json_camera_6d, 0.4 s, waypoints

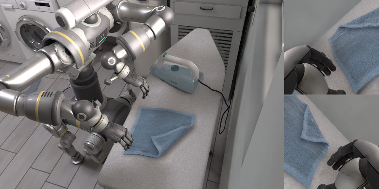R -76 177 995, 14 71 69, 96 7 -26, 37, tips 12 15 105, 18 64 105, 4 64 105, -10 65 102, -23 66 91. L -16 4 1158, 14 71 69, -96 -7 27, 36, tips 13 -15 105, 17 -64 105, 4 -64 105, -10 -65 102, -23 -67 91. Camera 1784, -9 -70 -71
{"right": {"position": [-0.076, 0.177, 0.995], "rotation": [0.236, -0.703, 0.671, 0.962, 0.070, -0.265], "gripper": 0.037, "thumb": [0.012, 0.015, 0.105], "index": [0.018, 0.064, 0.105], "middle": [0.004, 0.064, 0.105], "ring": [-0.010, 0.065, 0.102], "little": [-0.023, 0.066, 0.091]}, "left": {"position": [-0.016, 0.004, 1.158], "rotation": [-0.243, 0.704, -0.667, -0.959, -0.072, 0.273], "gripper": 0.036, "thumb": [0.013, -0.015, 0.105], "index": [0.017, -0.064, 0.105], "middle": [0.004, -0.064, 0.105], "ring": [-0.010, -0.065, 0.102], "little": [-0.023, -0.067, 0.091]}}

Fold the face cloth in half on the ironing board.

{"right": {"position": [-0.057, 0.218, 1.052], "rotation": [0.236, -0.704, 0.670, 0.962, 0.071, -0.264], "gripper": 0.037, "thumb": [0.012, 0.015, 0.105], "index": [0.017, 0.064, 0.106], "middle": [0.004, 0.064, 0.105], "ring": [-0.010, 0.065, 0.102], "little": [-0.023, 0.065, 0.091]}, "left": {"position": [-0.004, 0.064, 1.196], "rotation": [-0.243, 0.705, -0.667, -0.960, -0.073, 0.272], "gripper": 0.037, "thumb": [0.012, -0.016, 0.105], "index": [0.017, -0.064, 0.106], "middle": [0.004, -0.064, 0.105], "ring": [-0.010, -0.065, 0.102], "little": [-0.023, -0.066, 0.091]}}
